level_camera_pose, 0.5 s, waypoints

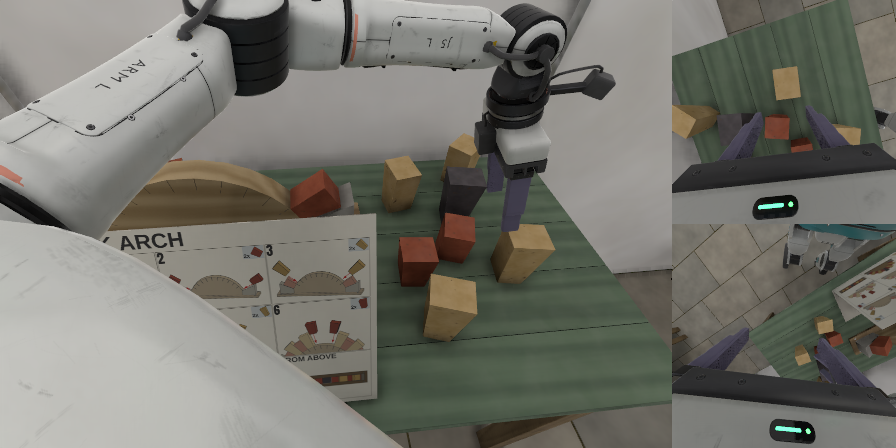R 326 132 110, 0 100 0, -82 0 57, 128. L 276 390 384, 27 96 -2, -5 0 -100, 80. Base. Head 35 49. Camera 1368, 0 75 66, 100 0 0
R582533278500600500418500557128 L569598346527596498495500400080 B500500500 E500500

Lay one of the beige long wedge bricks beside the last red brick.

L579604343534594498493500400080 E499500
